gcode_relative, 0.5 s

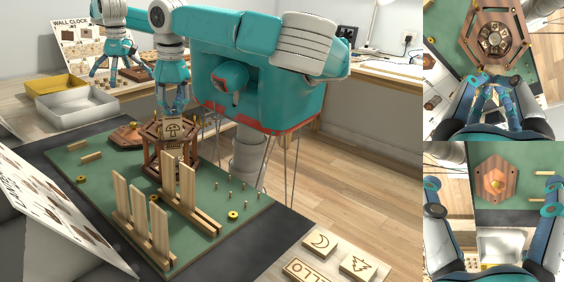R 364 -241 207, -1 0 -100, 72 -69 -1, 126, tips 0 -94 108, 94 0 109, 0 92 111, -94 0 109. L 409 79 216, 1 0 -100, -95 -30 -1, 6, tips 0 9 123, 10 0 122, 0 -10 123, -11 0 122. Base. Camera 836 662 524, -61 -63 -48, -73 68 2

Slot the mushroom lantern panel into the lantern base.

T2 G91 G1 X0.5 Y-0.2 Z-45.1 A-0.2 B0.4 C-0.1 S0.0
T2 M100 (thumb) 0.0 -1.0 -0.1
T2 M100 (index) -1.0 0.0 -0.1
T2 M100 (ring) 1.0 0.0 0.0
